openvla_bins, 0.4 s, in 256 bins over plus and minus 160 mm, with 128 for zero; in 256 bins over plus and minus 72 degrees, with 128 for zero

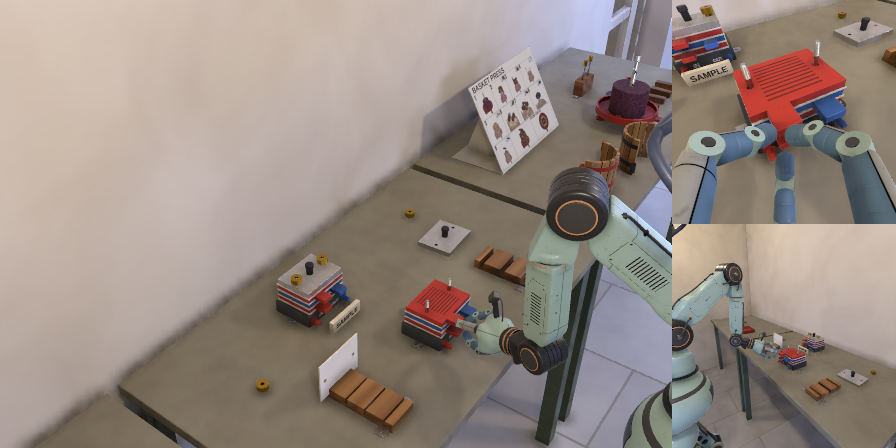R 298 232 1719, -45 -9 89, 83 31 46, 18, tips 0 -16 145, 11 4 143, -19 12 147. Base. Camera 1269, -2 -82 -57

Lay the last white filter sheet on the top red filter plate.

128 128 128 128 128 128 42 128 127 128 130 130 129 129 127 128 128 128 128
